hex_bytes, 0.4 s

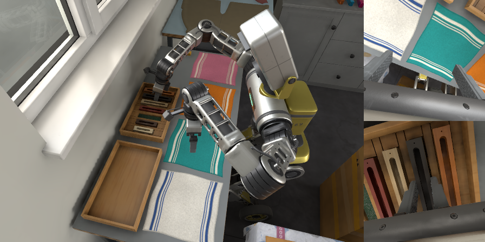R -129 900 875, -26 96 6, 23 0 97, 24. L 37 705 494, 0 100 0, 0 0 100, 110. Base. Camera 931, 0 78 62, 100 0 0

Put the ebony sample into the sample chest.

7FB7FB808800800800A5D800800800800800800000800800800
